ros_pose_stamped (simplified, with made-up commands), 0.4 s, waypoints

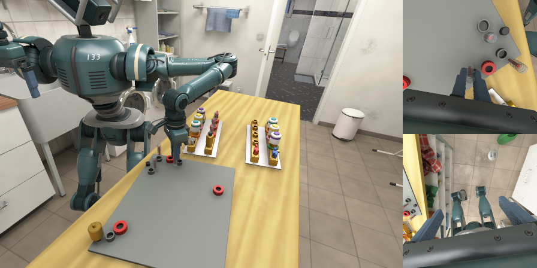R 347 -63 1152, 0 0 -100, 0 -100 0, 110. L 288 377 928, 0 -1 -100, -88 -48 0, 14. Base. Camera 870 473 1383, -85 -1 -52, -5 100 6
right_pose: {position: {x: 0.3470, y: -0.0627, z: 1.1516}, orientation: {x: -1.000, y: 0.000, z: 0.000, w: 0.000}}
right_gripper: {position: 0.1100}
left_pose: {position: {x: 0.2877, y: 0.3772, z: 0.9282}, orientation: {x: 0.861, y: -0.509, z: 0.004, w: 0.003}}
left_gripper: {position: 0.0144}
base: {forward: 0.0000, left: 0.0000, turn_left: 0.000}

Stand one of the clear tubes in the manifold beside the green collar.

right_pose: {position: {x: 0.3469, y: -0.0628, z: 1.1519}, orientation: {x: -1.000, y: 0.000, z: 0.000, w: 0.000}}
left_pose: {position: {x: 0.2841, y: 0.3863, z: 0.9979}, orientation: {x: 0.861, y: -0.509, z: 0.003, w: 0.003}}
left_gripper: {position: 0.0005}
base: {forward: 0.0000, left: -0.0002, turn_left: 0.000}
